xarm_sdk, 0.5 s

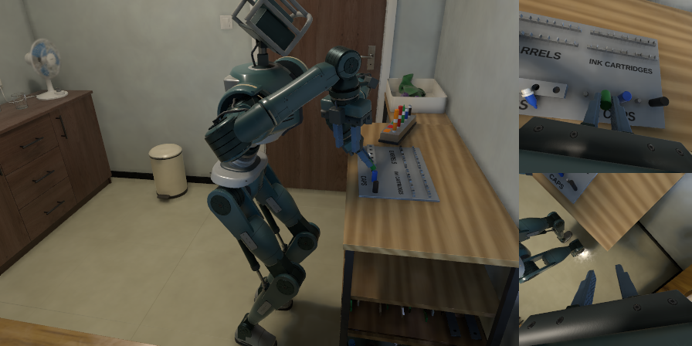R 369 -335 1112, 8 15 -99, 91 -42 0, 36. L 394 100 864, 61 5 -79, 7 -100 0, 18. Base. Camera 488 -1220 1486, -33 83 -45, 93 35 -5
right.set_servo_cartesian([369.2, -335.1, 1111.9, 179.7, -9.9, 65.3])
right.set_gripper_position(280)
left.set_servo_cartesian([394.3, 99.6, 864.2, -179.7, -37.8, 3.9])
left.set_gripper_position(140)
base.move(0.0, 0.0, 0.0)

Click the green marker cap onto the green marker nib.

right.set_servo_cartesian([368.9, -335.3, 1111.9, 179.7, -9.9, 65.3])
left.set_servo_cartesian([396.8, 112.2, 973.7, -179.7, -37.1, 3.8])
left.set_gripper_position(1)
